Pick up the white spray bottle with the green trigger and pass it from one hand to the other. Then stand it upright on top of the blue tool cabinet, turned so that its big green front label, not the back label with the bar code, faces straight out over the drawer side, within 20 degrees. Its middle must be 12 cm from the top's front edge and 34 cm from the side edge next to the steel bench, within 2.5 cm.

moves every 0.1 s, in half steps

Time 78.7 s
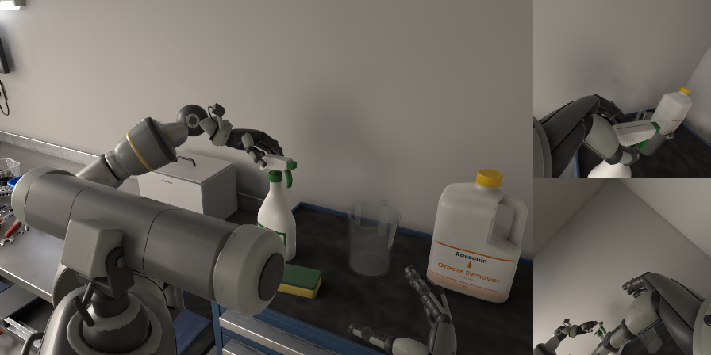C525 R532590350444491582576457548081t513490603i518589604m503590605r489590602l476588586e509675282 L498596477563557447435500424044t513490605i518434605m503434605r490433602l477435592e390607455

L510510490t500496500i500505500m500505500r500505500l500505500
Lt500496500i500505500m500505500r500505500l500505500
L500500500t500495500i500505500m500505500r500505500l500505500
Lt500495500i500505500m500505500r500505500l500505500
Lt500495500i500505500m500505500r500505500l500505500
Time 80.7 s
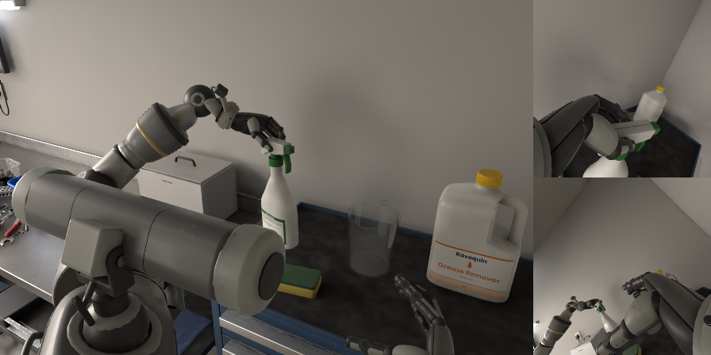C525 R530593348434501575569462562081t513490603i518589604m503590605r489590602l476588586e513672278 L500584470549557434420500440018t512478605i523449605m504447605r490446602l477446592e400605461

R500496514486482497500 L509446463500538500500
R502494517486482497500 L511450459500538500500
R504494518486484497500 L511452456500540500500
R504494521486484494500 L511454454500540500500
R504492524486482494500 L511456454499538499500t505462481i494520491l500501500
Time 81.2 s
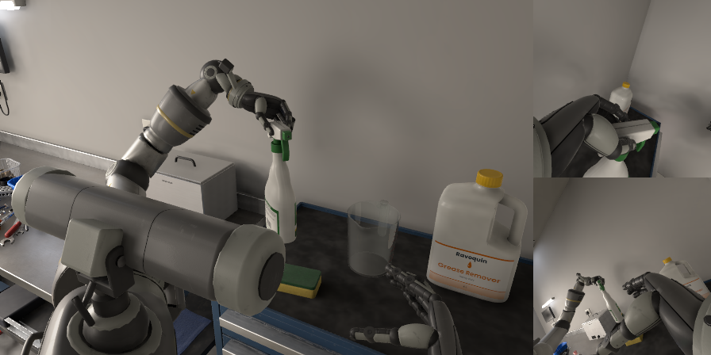C525 R530592353423512562556469576081t513490603i518589604m503590605r489590602l476588586e523663280 L502571459522557421404499473018t513478605i522448605m504447605r490447602l478447591e417602467

R505490526486482494500 L511460451499538499500
R505490526487484493500 L510460449500540500500
R505492526487484493500 L513462447500540500500t506462481i491520490r500505498l501501500e568478507
R506490527487484493500 L513464447500538500500
R505488528487482493500 L511466445500538500500
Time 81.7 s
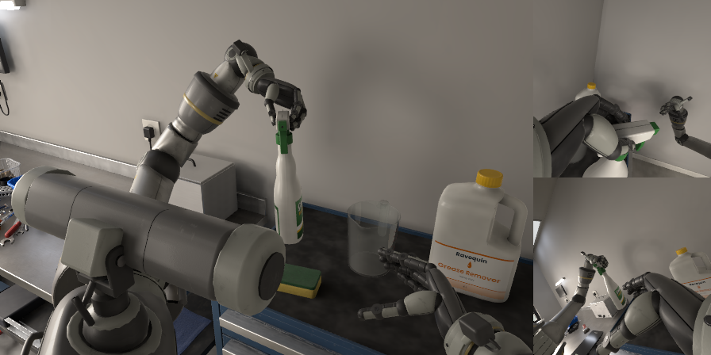C525 R531590359415524547541476588081t513490603i518589604m503590605r489590602l476588586e532653287 L505562445493556418400500508018t511479604i519449605m504448605r490447602l478447592e435597470

R503488530489482491500 L511468442500538500500t509462481i497519492
R506490530489484491500 L513470441500538500500i499519492l499501500
R506490530489484491500 L514470440500538500500
R503488530489484491500 L513472435500540500500i503518492r500502500
R503488530489482488500e522448526 L513476435500540500500e564478483
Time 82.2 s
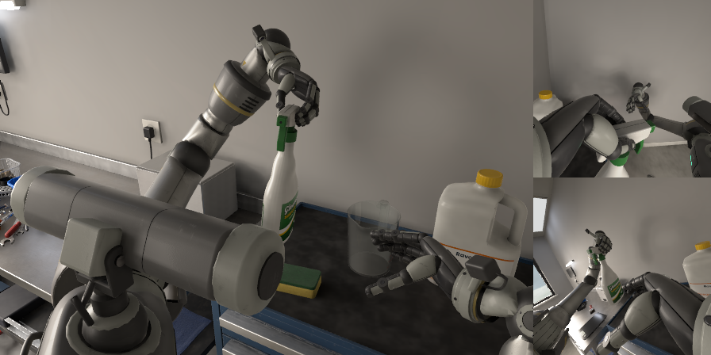C525 R532587367411535529525483595081t513490603i518589604m503590605r489590602l476588586e538641296 L507555429465557426410500543018t512478604i514447605m504448605r490449601l478448592e453592467

R503490530489482488500e522442515 L513480432500538500500i502519492l499502500e561478480
R503490530490484490500e521440510 L512482428500538500500e564480478
R503490530492484488500e517442515 L512484425501538501500r500504499e567484475
R503490530492484488500e512446524 L513488427500538503500l500502500e567484469
R501492527492484488500 L513492427499538501500e563488468
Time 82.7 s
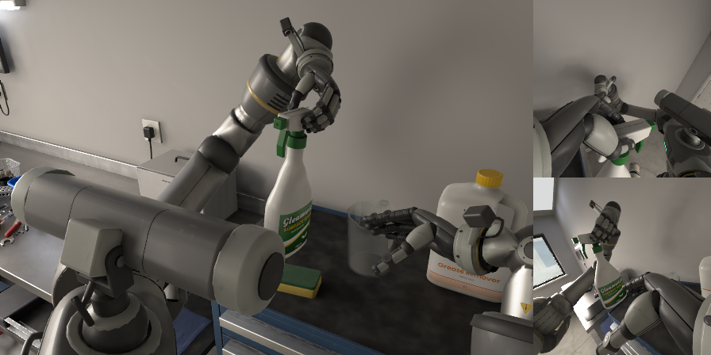C525 R534585375412546511507490599081t513490603i518589604m503590605r489590602l476588586e543626301 L510551411441557443431500572018t512478604i514447605m504447605r489449602l477450592e470587461

R499494525492484488500 L512498425500534500500
R498494524495486489500 L510502427501532501500
R497494523495488489500e501460524 L510506430501530501500
R495496518496488490500e501460516 L509510434500526500500
R494498514495488491500e500464514 L507512438500522500500
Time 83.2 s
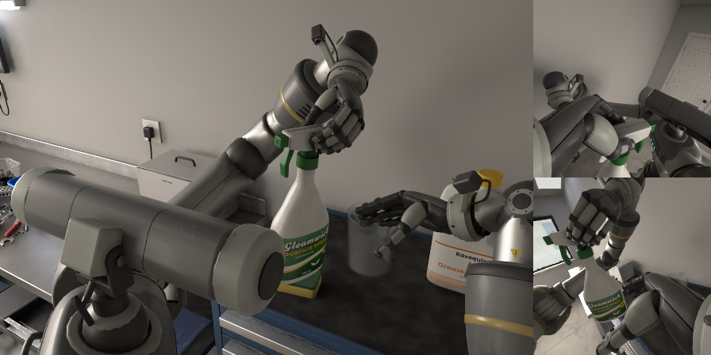C525 R533584381417555497493495600081t513490603i518589604m503590605r489590602l476588586e544615309 L512553392427556462454500589018t512478604i514447605m504448605r489449602l477451592e485586452

R494502511495488491500e500474517 L506516445500518500500
R493502510497490491500e498480516 L507516452501514501500
R491504508499492493500e498486510 L505516459501512501500
R490502504497492494500e500486503 L502512465500508500500
R493502501 L502508479500504500500i502520492l499501500
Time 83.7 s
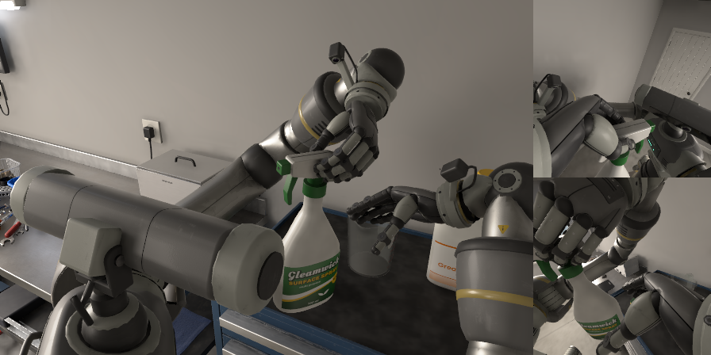C525 R531585383421560488484500599081t513490603i518589604m503590605r489590602l476588586e544610312 L513557380422556472466501594018t512478604i514447605m504448605r489449602l477451592e493587447

R499502501499498499500
L500498500503500500500
hold
hold
Lt507463482m500509497l501499500
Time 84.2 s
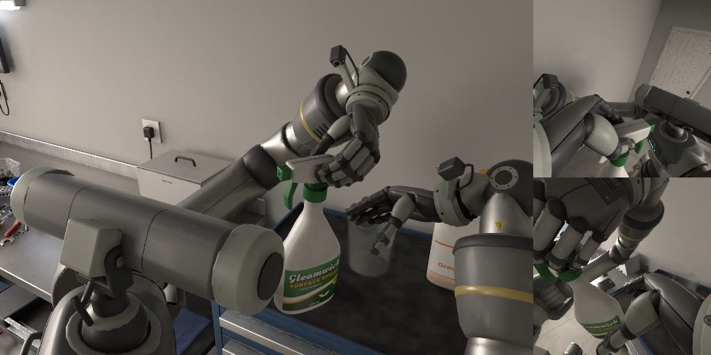C525 R531585383422561486483500599081t513490603i518589604m503590605r489590602l476588586e544609312 L513558379422557473467500594018t513477604i513447605m504448605r489450602l476452592e493588446

R490506510500496500500 L498496504497500500500
R468516527500488500500 L494494511494500497500
R451526533500484500500 L491494517492500494500i504521492l501501499
R444536520500484500500 L492494518489500494500
R446540501500490500500 L494496514490500496500
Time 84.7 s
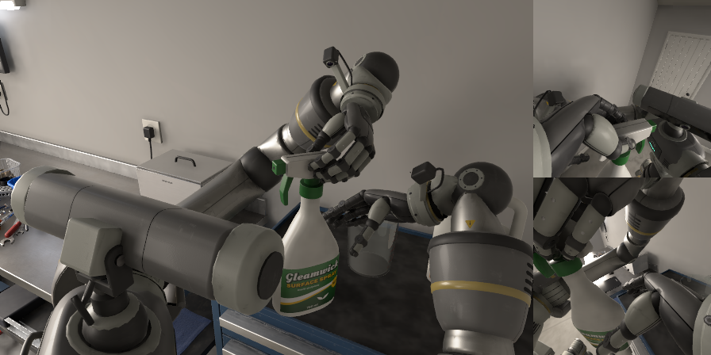C525 R523590388424561479473500596081t513490603i518589604m503590605r489590602l476588586e542613317 L512558382424557469467507594018t514478604i522447606m503448605r489449602l477451591e492590448

R451536492 L494496511492500497500
R459530489 L494496508494500497500t504463482i493519492l499501500
R468526492 L497496506496500498500
R478518494
hold
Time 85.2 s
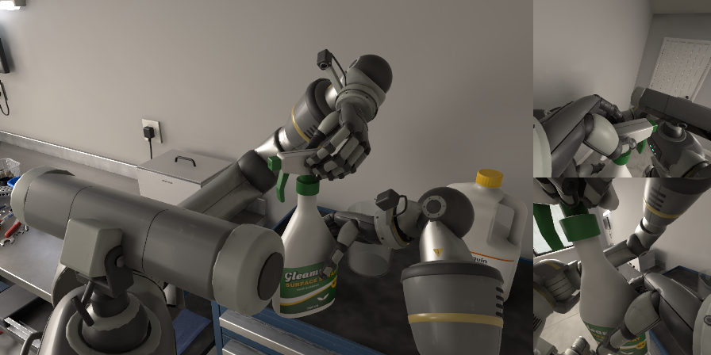C525 R513598386424561478472500596081t513490603i518589604m503590605r489590602l476588586e542622314 L511558384425557466467513594018t515478604i518446606m503448605r489450602l477451592e490592450

Li498521491l501502500
hold
hold
Rt500503501i500497501m500497500r500497500l500498501
Rt500507501m500493500r500493500l500495503
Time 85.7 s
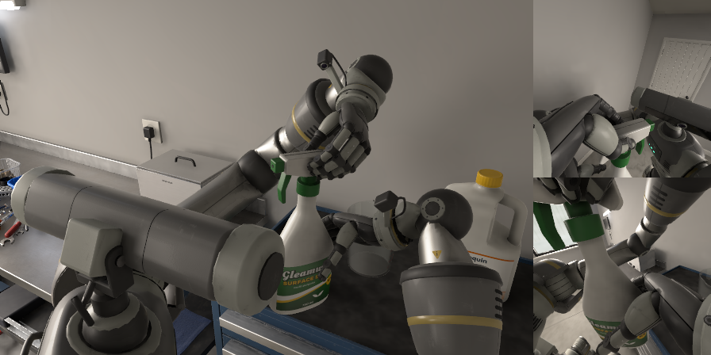C525 R513598386424561478472500596081t513490603i518589604m503589605r489589602l476587586e542622314 L511558384425557466467513594018t513477604i513446605m502448606r489450602l477452592e490592450

R499500499t500510501i500499500m500490500r500490500l500493504
Rt500511500i500502499m500489500r500489500l500493503 Lt505464482i504522491m501509496l499499500
Rt500511500m500489500r500489500l501492503
Rt500511500m500488500r500501500l501492502
Rt500511500m500488500r500504500l500491502 L500496500
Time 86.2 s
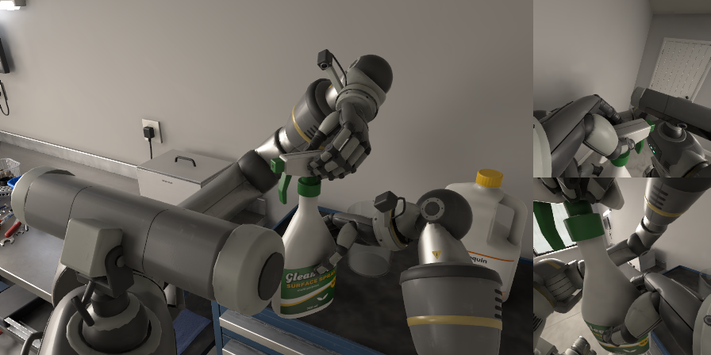C525 R513598385424561478472500596063t513506605i518589604m503574605r490575602l477576591e542622314 L511558384425557466467513594018t512477604i513446605m502448606r489449602l476451592e490592450

Rt500507500m500501500l500490501
Rt501515499i500488503m500497499r500499500l500502500
Rt502530494i499480503m500492498r500497500
Rt503539489i499474503m500486498r500495500
Rt503534490m500483498r500495500
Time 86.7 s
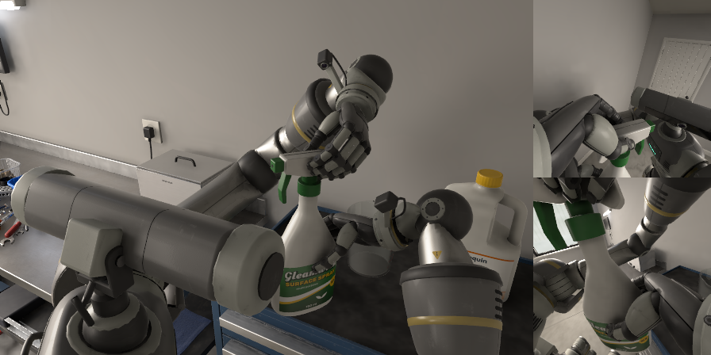C525 R513598385424561478472500596051t512513604i517576607m503577605r489578602l477575591e542622314 L511558384425557466467513594018t512477604i513446605m502448606r489449602l476451592e490592450

Rt504535488i500483499m500479496r500494500l500497501
Rt504536488
Ri500485499r500495500
Rm501481497r500495500
hold
L499500499t502480494i503513496m501505498r500502500
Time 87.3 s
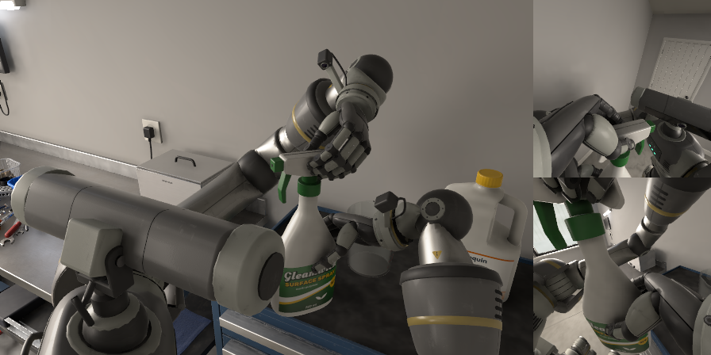C525 R513598385424561477472500596050t513512605i517574606m504575605r489576602l477573592e542622314 L511558384425557466468513594018t512477604i513446605m502448606r489449602l476451592e490592450

L500498500t500501500i500501500m500501500r500501500
Li499500500m500499500r500499500l500499500
Li499499500
L508492503t501499500i499499500m500498500r500498500l500498500
L522480509i500498500r500498500l500498500
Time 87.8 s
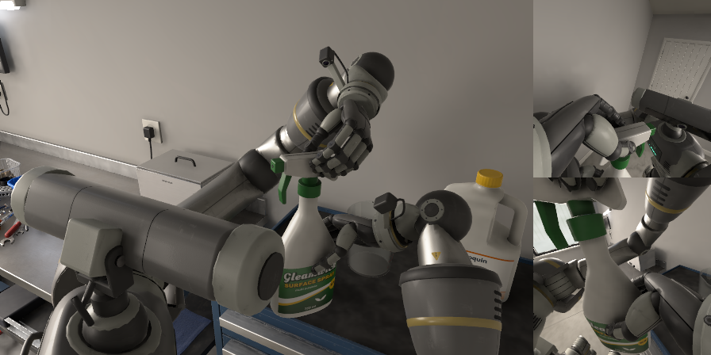C525 R512599385424561477472500596050t513512605i517574606m503575605r489576602l477573592e542623314 L513556385425557466467513594023t511481605i513444606m502446606r489448602l476449592e491591450

L529464516t501503499i499495499m500495499r500495500l500494500
L529446522501498499500t501506499i502492499m500492499r500491500l500490500
R501500507501504499500 L501438521504490499500t501508500i502490500m500491500r500488500l499489501
R505508520501510499500 L456440512509480497500t501508500i503489500m501489500r500487500l501488500
R513520534500516500500 L419452505510472496500t500509500i503489500m501489500r500488500l500487500
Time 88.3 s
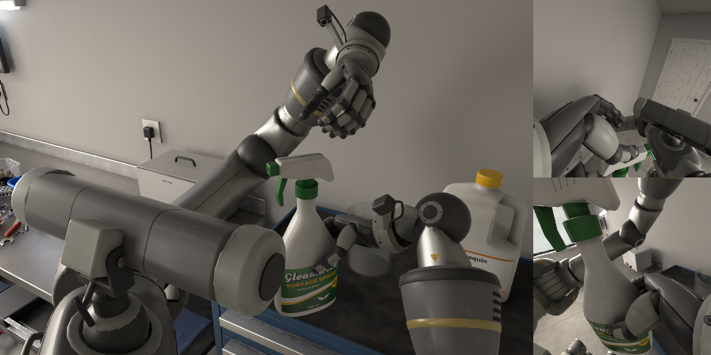C525 R513601388423562481477500597050t512512605i517574606m503575605r489576602l477573592e541623314 L511542389430560461458509590043t513488604i515432605m503434605r489434602l477435592e491582446

R523528544500524500500 L404466498511470497500t500507500m501491500r500491500l501490500e425480549
R538532549500530500500 L402480496510472499500i502496500e420484549
R548536551499534499500 L404486495510474499500l501498500
R555538552499536499500 L408488496508476500500l500498499
R558538552499536499500 L414488499507480499500
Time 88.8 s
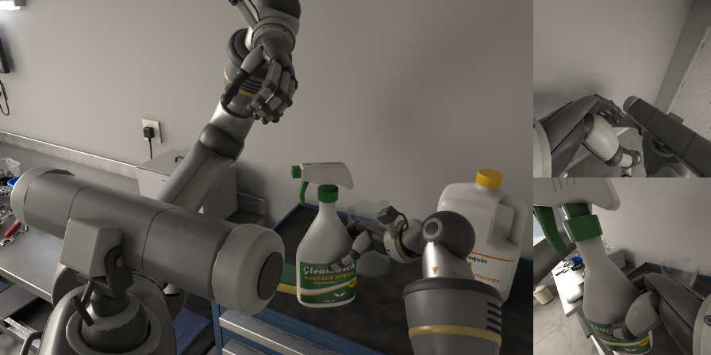C525 R525611403422562503505501600050t512512605i517574606m503575605r489576602l477573592e541626314 L486537388441564451437502578055t512494604i518427605m503427605r489427602l477427592e472578457

R561536550499536499500 L424490504506484500500
R560536548500538500500 L433490505506488500500e452492516
R558536544500536500500 L452494504503492500500
R556536541499534499500 L477498502
R551532537500532497500
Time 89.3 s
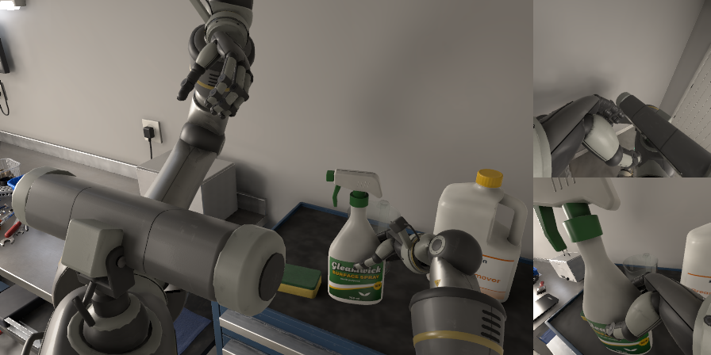C525 R541622416427563527537503593050t512512605i517574606m503575605r489576602l477573592e540628315 L474536389445566448431500573055t512494604i518427605m503427605r489427602l478428592e461577461

R546532531500530500500
R538528525500528500500 L499498499
R531526521500524500500
R522524515500520500500
R515524510500514500500
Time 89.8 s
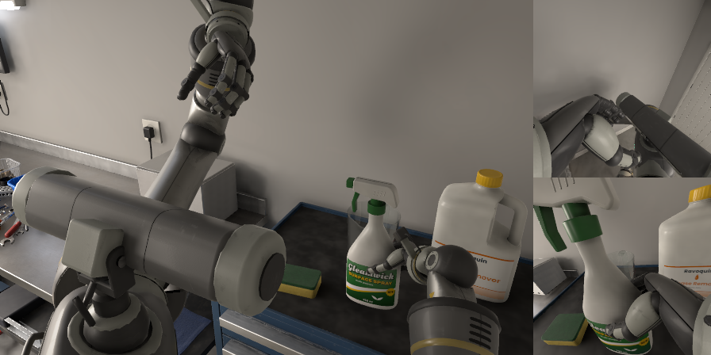C525 R550631422435563542556503582050t512512605i517574606m503575605r489576602l477573592e539630315 L474536389445566448431500573055t512494604i518427605m503427605r489427602l478428592e462577461

R508518506500510500500
Rt503537487r501495500l499500500
hold
R500494497501500499500
hold
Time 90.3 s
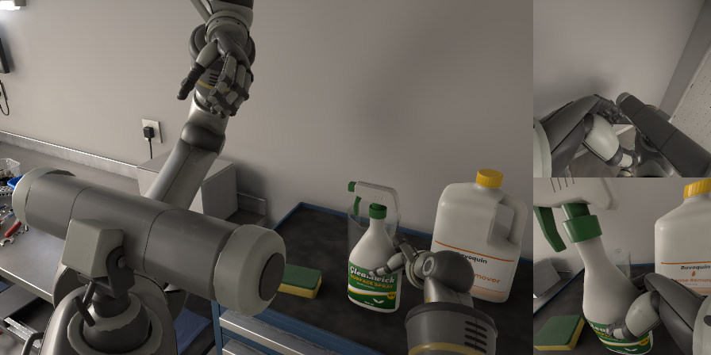C525 R550633423437564544559503581050t512512605i517574606m503575605r489576602l476573592e539632315 L474536389445566448431500573055t512494604i518427605m503427605r489427602l478428592e462577461

hold
R500506497501500501500
R499516496504498504500
R499520496504498504500
R500516497504500502500
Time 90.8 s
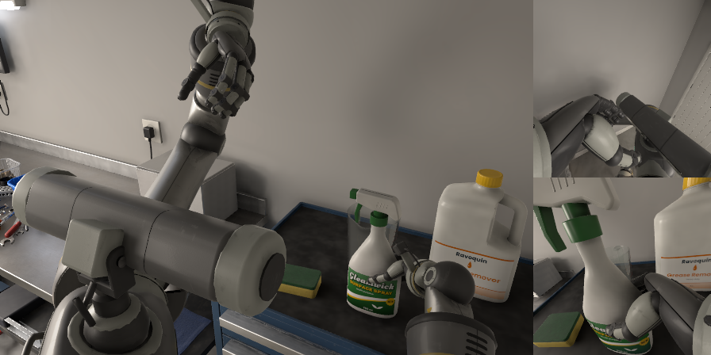C525 R550636422435561545558502581050t512512605i517574606m503575605r489576602l476573592e538635314 L474536389445566448431500573055t512494604i518427605m503427605r489427602l478428592e462577461

R501510499503500500500
R500508497501500501500m500481497r501495500l501500500
R499506499
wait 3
R500504500t501528492i500489500m501486498r500496500
R501504499t500510499i500496500m500495500r500499500
R501502499t500499500i500501500m500501500r500501500
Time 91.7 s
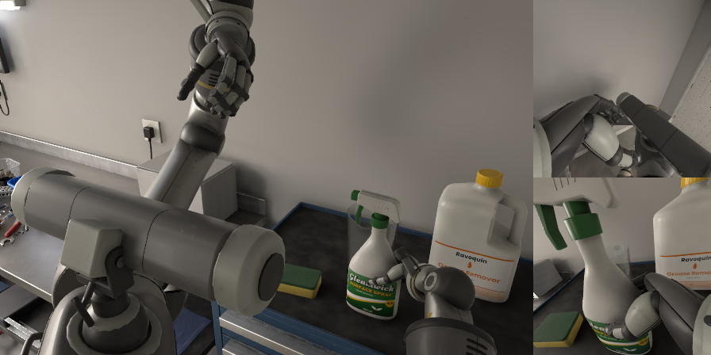C525 R551637422435561546558501581051t514512605i517575606m503575605r489576602l477573592e538636314 L474536389445566448431500573055t512494604i518427605m503427605r489427602l478428592e462577461

Rl500501500
R501500499i500501500m500501500r500501500l500502500
R504498496t499500500i500501500r500501500
R514488489t500498499i500503500m500503500r500503500l500503499
R527474479t499493499i500506500m500507500r500506500l500506498
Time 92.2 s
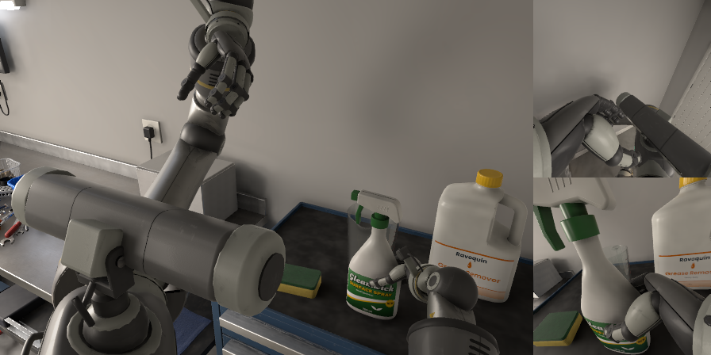C525 R552637421435561546558502581056t514509605i518578606m503578605r489578602l477574592e538636313 L474536389445566448431500573055t512494604i518427605m503427605r489427602l478428592e462577461

R543458470t499489500i500508499m500510500r500508500l500507497
R553450463t499485500i500508498m500510500r500509500l500507497
R558444459t500487499i500506498r500508500l500507497
R558446459t500490499r500505500
R553450463r500502500l499506497
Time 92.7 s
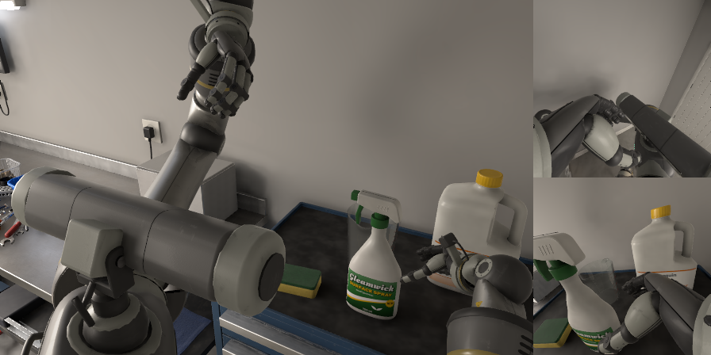C525 R566624412435561546558502581081t513492604i518588604m503590605r489590602l477584588e542626310 L474536389445566448431500573055t512494604i518427605m503427605r489427602l478428592e462577461

R543458470i500501500
R524476482
hold
hold
hold
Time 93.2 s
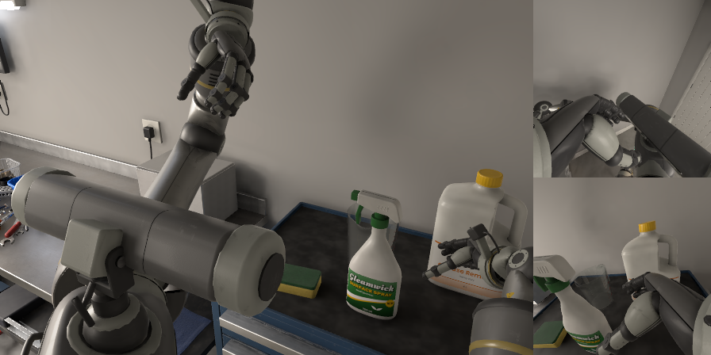C525 R572618407435561546558502581081t513489603i518589604m503590605r489590602l476588586e543622310 L474536389445566448431500573055t512494604i518427605m503427605r489427602l478428592e462577461

R500500500
hold
hold
hold
hold
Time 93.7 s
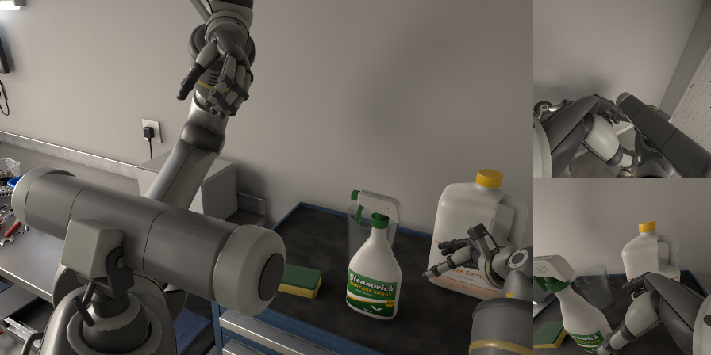C525 R572618407435561546558502581081t513489603i518589604m503590605r489590602l476588586e543622310 L474536389445566448431500573055t512494604i518427605m503427605r489427602l478428592e462577461

done
